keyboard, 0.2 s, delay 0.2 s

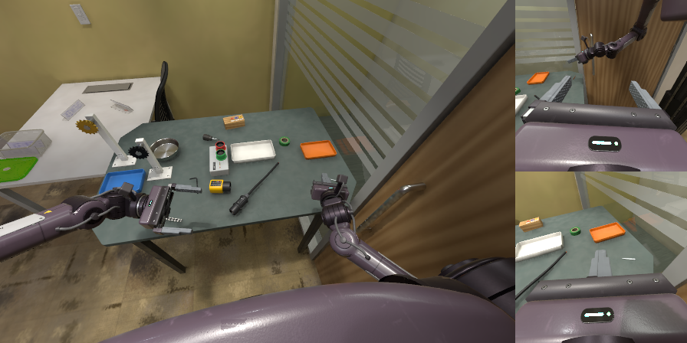R 253 583 433, 14 35 93, 99 1 -15, 0. L -180 486 247, 100 8 -4, -5 9 -99, 110. Base. Head -11 52. Camera 749, 0 79 62, 100 0 0

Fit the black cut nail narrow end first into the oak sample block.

R> d5 f44 w20 k14 j2 z29 L> w1
